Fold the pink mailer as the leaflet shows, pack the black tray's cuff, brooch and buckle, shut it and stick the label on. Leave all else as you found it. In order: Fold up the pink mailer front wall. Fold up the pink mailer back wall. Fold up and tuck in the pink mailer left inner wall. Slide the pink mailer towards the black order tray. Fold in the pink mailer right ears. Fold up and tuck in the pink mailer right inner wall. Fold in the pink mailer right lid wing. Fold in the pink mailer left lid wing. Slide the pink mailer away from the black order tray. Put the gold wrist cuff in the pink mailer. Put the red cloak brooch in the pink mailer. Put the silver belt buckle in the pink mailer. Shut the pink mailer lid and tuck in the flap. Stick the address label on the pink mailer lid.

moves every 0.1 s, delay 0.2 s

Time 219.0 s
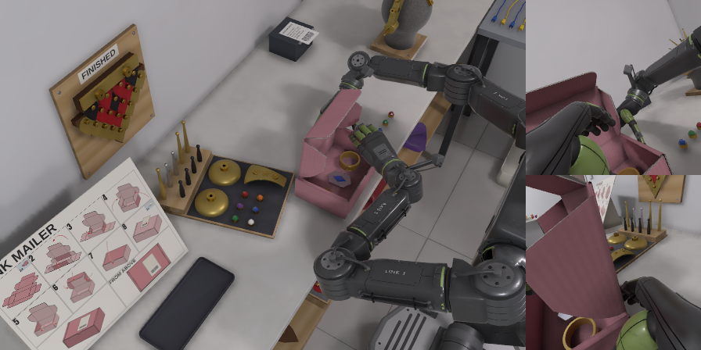C551 R551801531518569430403501476096t515490623i521604625m504604625r488604622l472603603e630756537 L571785508495573568546562437075t515498625i521408625m504408625r488408622l472406608e537767400

L491477506488499489500m500501500e493465511
L489476507486499488500t500498500i500504500m500503500r500503500l500503501e493461510
L490479506489500492500t500496500i500505500m500505500r500504500l500504501e495465508
L492487504493503497500i500502500m500502500r500505500l500505501e497476504
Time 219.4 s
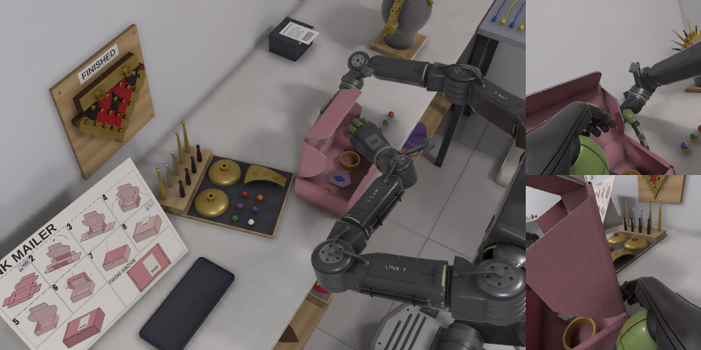C551 R551801531518569430403501476096t515490623i521604625m504604625r488604622l472603603e630756537 L568779510504581558554548430070t515495625i521411625m504410625r488411622l473409609e535761401

L497499501499506506500i500504500m500503500r500503500l500502500e498496497
L503509497505508513500t500496500i500505500m500505500r500505500l500503500
L505510496505506511500t500496500r500505500l500503500
L502504497t500496500i500505500m500505500r500505500l499504500
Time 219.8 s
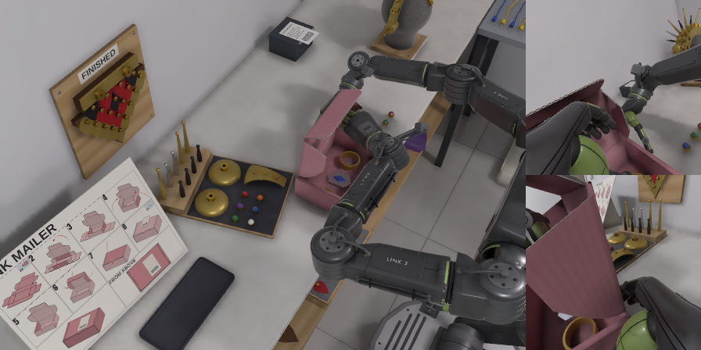C551 R551801531518569430403501476096t515490623i521604625m504604625r488604622l472603603e630756537 L565777512505585552549543424062t515492625i521415625m504413625r488415622l473414610e533751403

Lt500496500m500504500
Lt500498500i500502500m500501500
Ri500501500m500501500 L501498499t500495500i500502500m500501500
R501498498 L506490496498498502500t500498500i501500500m500499500r500499500l500499500
R502498497500501500500 L513482493495495503500t500503500i500496500m500497500r500496500l500496500
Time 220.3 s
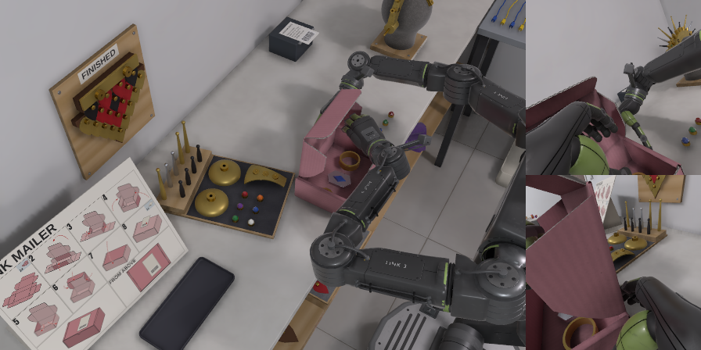C551 R551801531518569430403501476096t515490623i521604625m504604625r488604622l472603603e630756537 L566779511502584555543549424051t515487625i521421625m504420625r488420622l472418610e533754401

R503499497 L517478492493493504500t500507500i500493500m500495500r500494500l501497500e504475520
R503499497500501500500 L517478492493493504500t500505500i500495500m500497500r500496500l500497500e506473521
L510472495493493504500t500510500i500490500m500491500r500491500l500492498e509470522
Re498500500 L503465499493492504500e510467520
